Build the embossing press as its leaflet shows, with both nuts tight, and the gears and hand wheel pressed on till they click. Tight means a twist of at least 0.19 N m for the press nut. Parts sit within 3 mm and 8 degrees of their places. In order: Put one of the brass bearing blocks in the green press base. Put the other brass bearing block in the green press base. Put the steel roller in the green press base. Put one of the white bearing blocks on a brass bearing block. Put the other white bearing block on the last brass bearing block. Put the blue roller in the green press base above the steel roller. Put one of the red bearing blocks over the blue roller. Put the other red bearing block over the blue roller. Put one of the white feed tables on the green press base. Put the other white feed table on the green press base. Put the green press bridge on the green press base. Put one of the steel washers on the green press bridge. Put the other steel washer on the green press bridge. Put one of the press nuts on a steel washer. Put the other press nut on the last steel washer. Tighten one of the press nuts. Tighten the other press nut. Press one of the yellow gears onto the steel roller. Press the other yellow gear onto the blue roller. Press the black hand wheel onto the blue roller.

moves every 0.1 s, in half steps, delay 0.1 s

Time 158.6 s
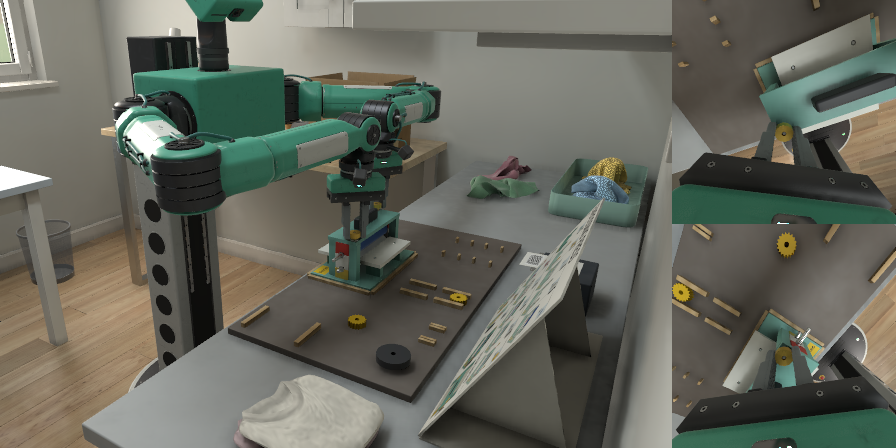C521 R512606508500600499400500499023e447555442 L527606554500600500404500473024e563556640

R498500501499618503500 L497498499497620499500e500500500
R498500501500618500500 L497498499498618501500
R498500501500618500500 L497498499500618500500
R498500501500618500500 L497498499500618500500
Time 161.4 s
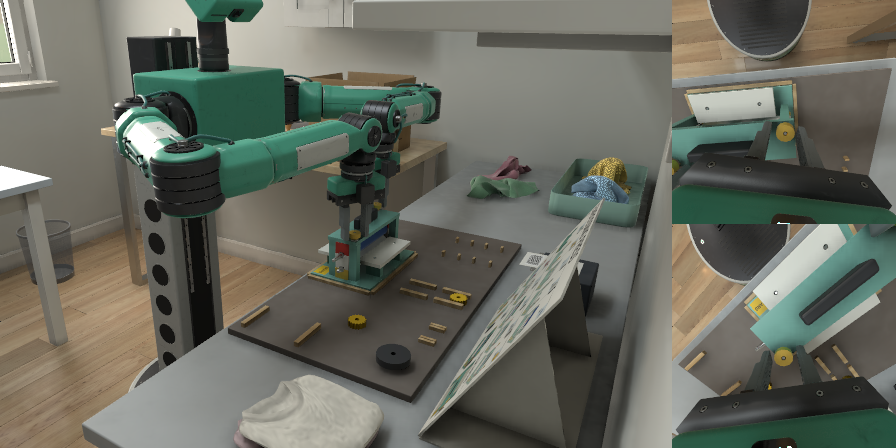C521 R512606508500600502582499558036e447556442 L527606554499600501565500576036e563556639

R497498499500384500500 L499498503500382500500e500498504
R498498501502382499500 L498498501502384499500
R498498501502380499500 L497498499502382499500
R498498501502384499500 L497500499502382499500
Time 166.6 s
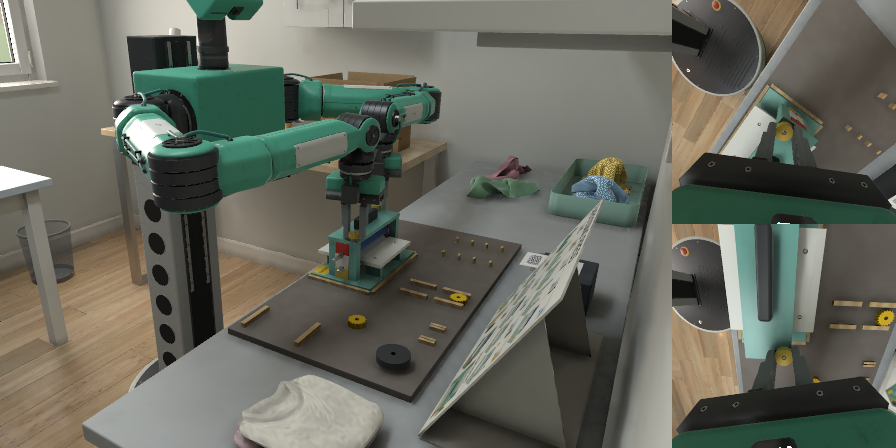C521 R512606508501600501592499462023e446555442 L527606554501600501599499486023e563556639

L498500501500506500500
hold
hold
R498500501500452500513 L498500501500452500513
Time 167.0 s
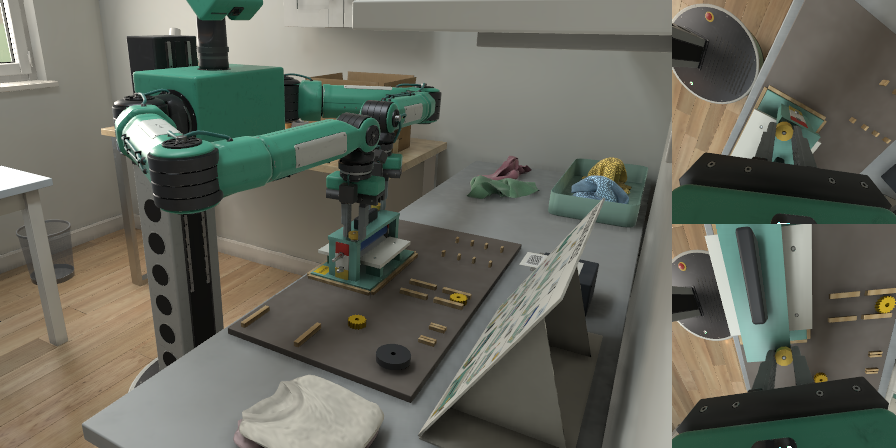C521 R512606508501600501590499457023e446555442 L527606554501600501598499480023e563557639

R498500501500406500500e503504501 L498500501500406500500e500498500
R498498501500382500500 L498498501500384500500
R498496501500382500500 L498496501500382500500
R498496501502382499500 L496498502500382500500
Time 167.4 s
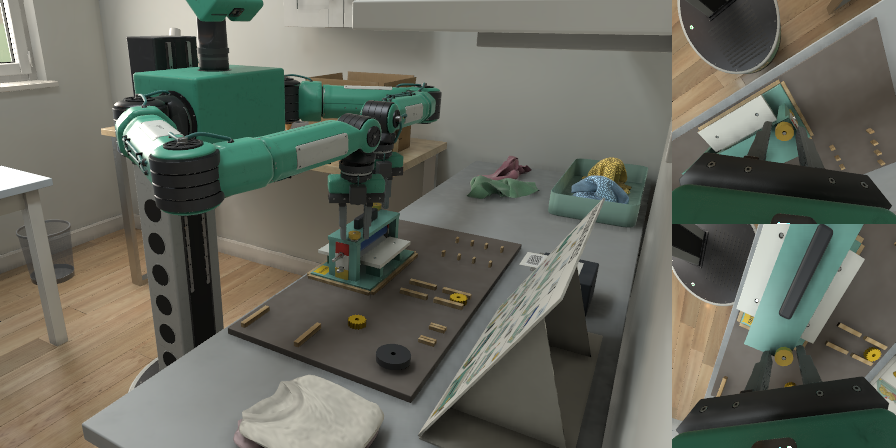C521 R512606508500600501598500519036e446555442 L527606554500600501590500543036e563556639

R498498501502384499500 L498500501502382499500e502496499
R498500501502382499500e504500503 L498498501502382499500
R498498501501382497500 L498496501500382500500
R498496501501382497500 L498496501500382500500
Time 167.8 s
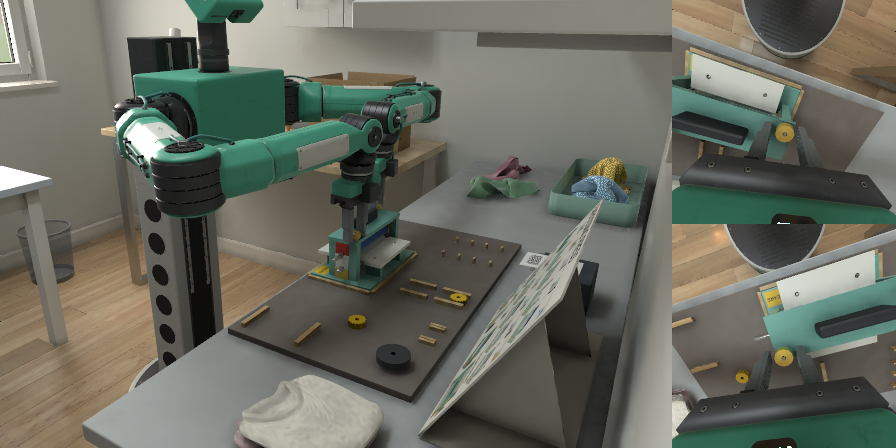C521 R512606508499600501551499586036e447556442 L527606554499600501528499596036e563556639

R496502502500384500500 L498502501500384500500
R500498500500382500500 L499498498502382499500
R500498500502382499500 L498498501502382499500
R498498501502382499500 L498498501500382500500
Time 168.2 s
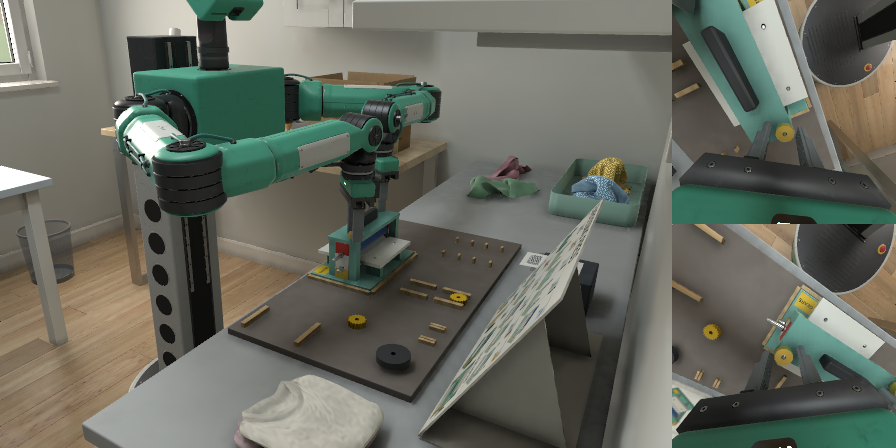C521 R513606508499600500460499592036e447556443 L527606554499600500438500579036e563556640

R498498501501382497500e501496502 L498498501500382500500e501502502
R498498501501382497500 L498498501500382500500
R498498501500382500500 L498498501502382499500
R498498501500382500500 L498500501502382499500e500496496
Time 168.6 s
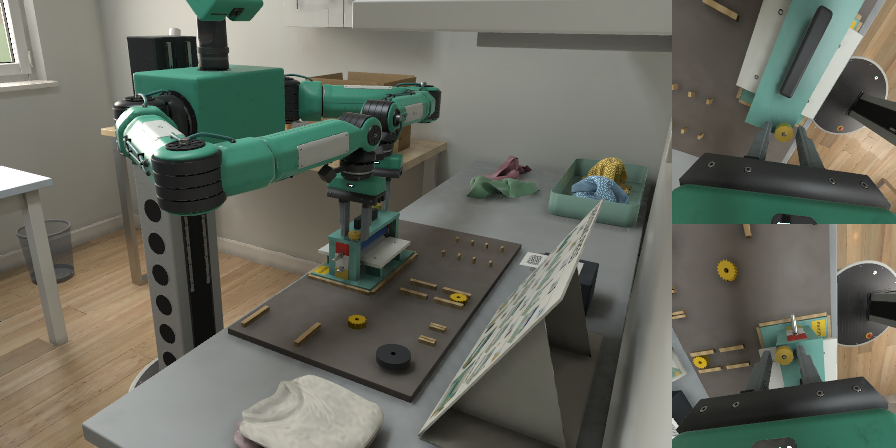C521 R512606508500600499405500530036e447556443 L527606554500600499400500505036e563556640

R498498501500382500500 L498500501500382500500
R498498501502382499500 L498498501500382500500
R498498501502382499500 L498496501500382500500
R498498501502382499500e500498500 L498498501500382500500e499496498
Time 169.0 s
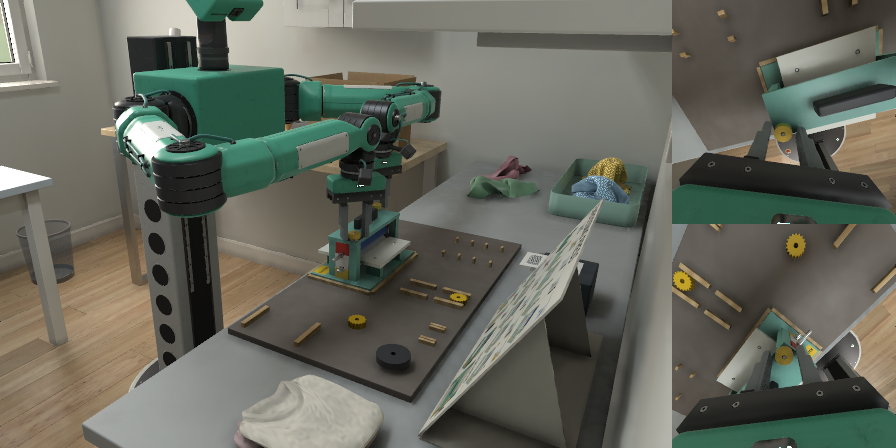C521 R512606508500600499409500459036e447556443 L527606554500600500422500437036e563556640

R498498501500382500500 L499500503500382500500
R498498501500382500500 L499498503500382500500
R499500503500382500500 L498498501500382500500
R498498501502380499500 L498498501500380500500e500494496
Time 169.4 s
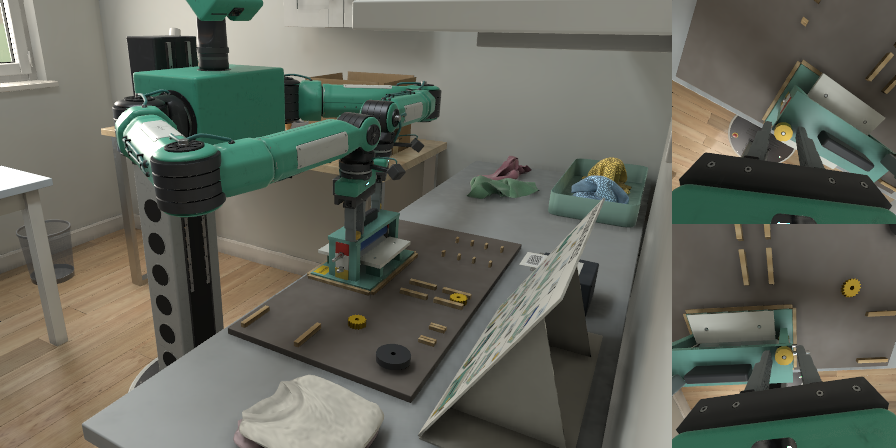C521 R512606508501600500471500404036e447556442 L527606554501600500495500400036e563555640

R498498501502388499500 L498498501500390500500
R498498501499428498500 L498496501500428500500
R498498501499472498500 L498498501500472500500
R498498501500496500500
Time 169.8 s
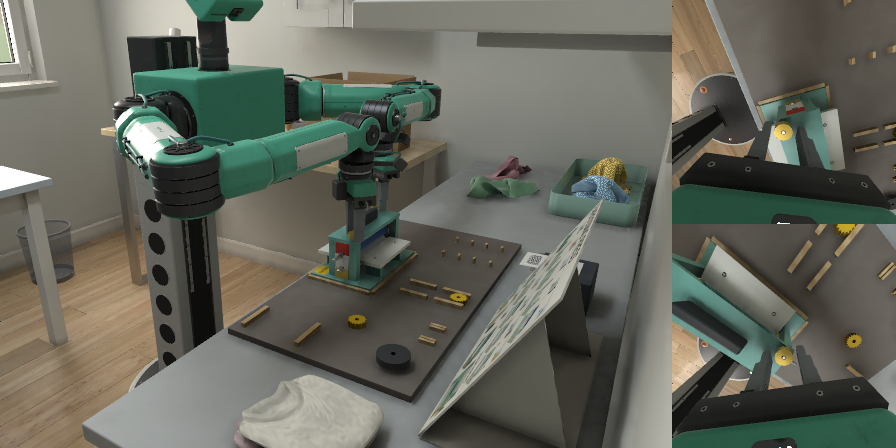C521 R513606508502600500534500406036e447557442 L527606554500600500556500417036e563554639

hold
R498498501500510500464 L498498501500508500464
R498498501500550500500e504494503 L498498501500544500500
R498498501498594501500 L498498501499586498500
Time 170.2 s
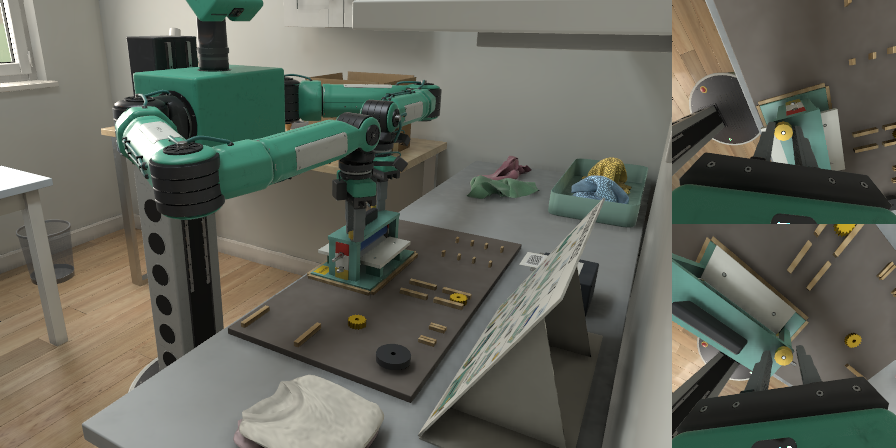C521 R512606508501600500520500402036e446556442 L527606555500600501546500411024e563555639

R498498501498618501500 L499498498499608498500
R498500501500622500500 L499498498498612501500
R498500501500624500500 L499498498498614501500e501498502
R498500501500622500500e504500503 L499498498498612501500
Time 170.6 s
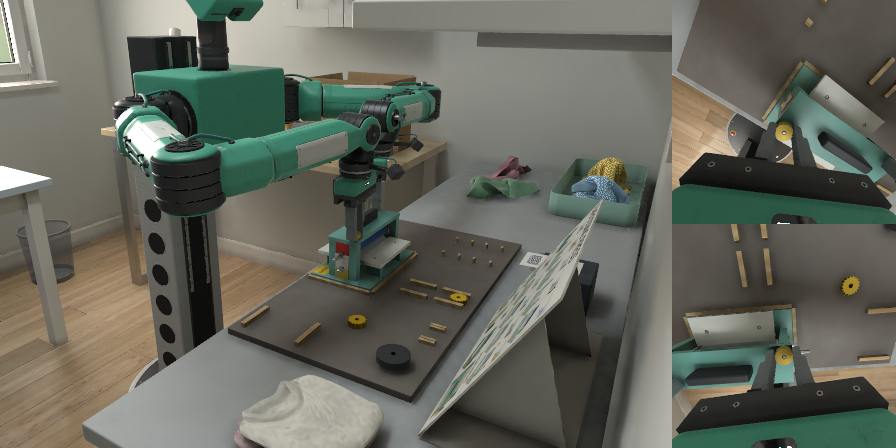C521 R512606508501600499439500421023e447557442 L527606555501600500469500405023e563555640

R498500501500622500500 L499498498498612501500
R498500501500624500500 L499498498498612501500
R498500501498624501500e504498503 L499498498498612501500e502506499
R498500501498622501500 L498498496498612501500
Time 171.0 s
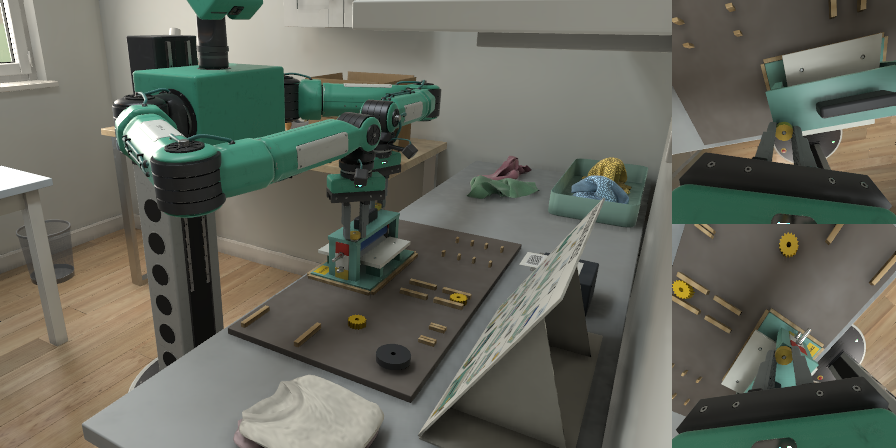C521 R512606508500600500401500486023e447556442 L527606555500600500415500447023e563555640

R498500501498624501500 L498498496498614501500
R498500501500624500500 L498498496498614501500
R498500501500624500500 L496498497498612501500
R499500503500616500500e503498501 L496500497498606501500e499504498
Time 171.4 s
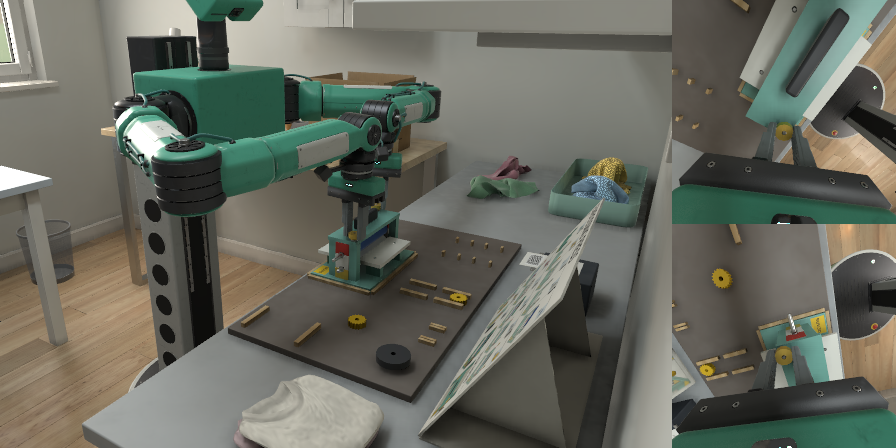C521 R512606508500600500426500568023e447556443 L527606555500600500403500525023e563556640

R499500503500590500500 L496498497499584503500
R499500503500560500500 L496498497499558503500
R498500501500542500500 L496498497499542503500
R498500501501538502500 L496498497498540501500
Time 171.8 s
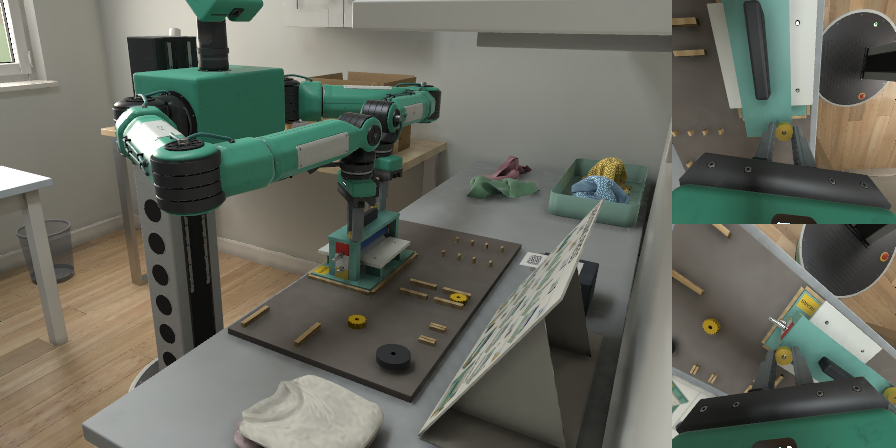C521 R512606508500600500476500597023e447556442 L527606555500600500430500571023e563556640

R498500501501538502500 L496498497498540501500
R498500501500538500500 L496498497498538501500e501496502
R499500503500538500500 L496498497498538501500
R499500503500538500500 L496498497498538501500
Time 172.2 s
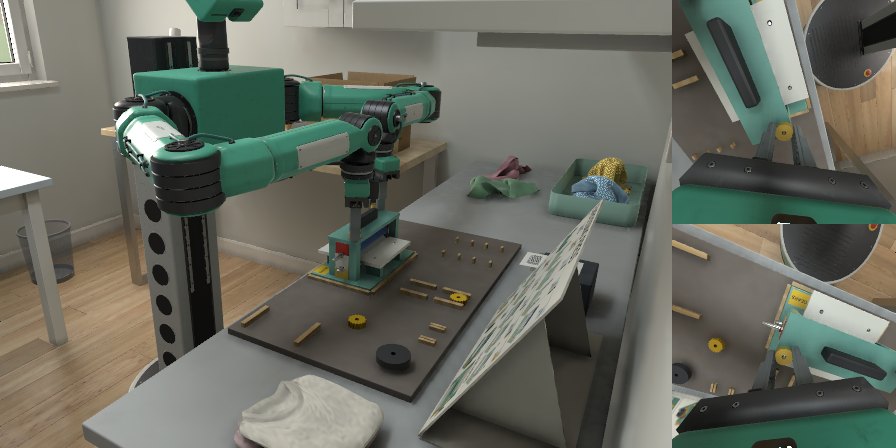C521 R512606508499600501507499600023e447556442 L527606555500600500455500589023e563555640

R499500503500540500500 L496498497498540501500
R499500503500538500500 L496498497499540503500
R498500501500538500500 L496498497499540503500
R498500501498538501500 L496498497498538501500
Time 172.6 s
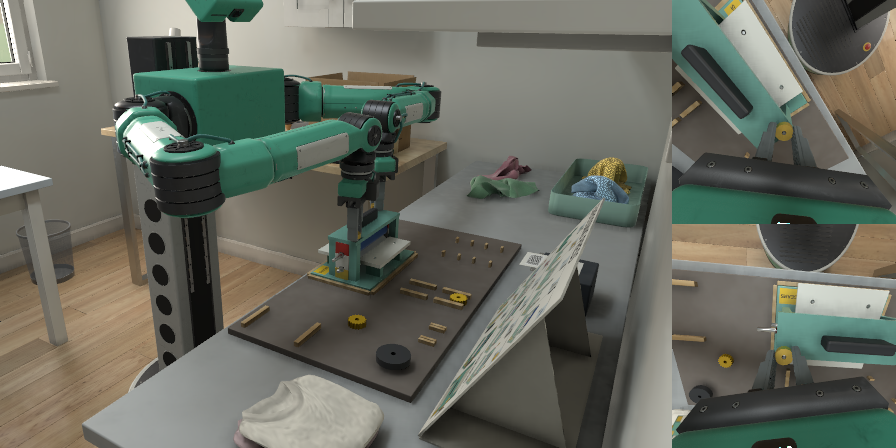C521 R512606508500600501531499595023e447556442 L527606555500600501479499598023e563556640

R499500503498538501500 L496498497498538501500
R499500503500536500500 L497498499498538501500
R499500503500528500500e503492501 L497498499498528501500
R499500503500518500500 L497498499498518501500
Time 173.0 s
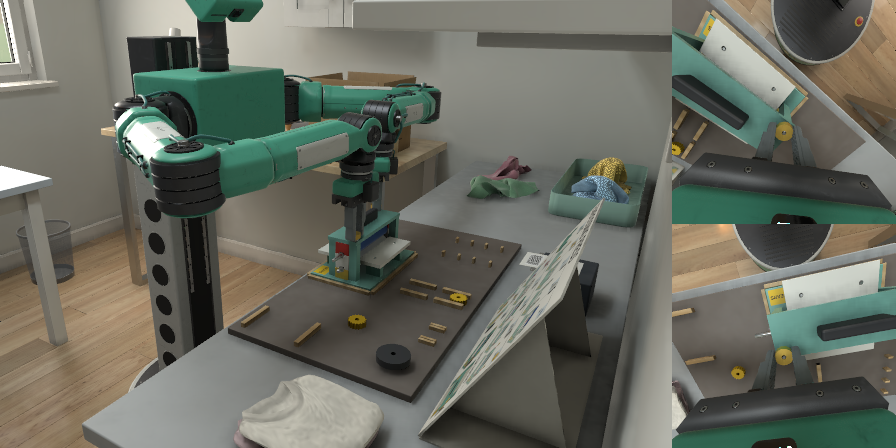C521 R512606508500600501555499584023e447557442 L527606555500600501505499600023e563556640

R498498501500496500500e500506500 L498498501500498500500
hold
hold
R498498501500500500500
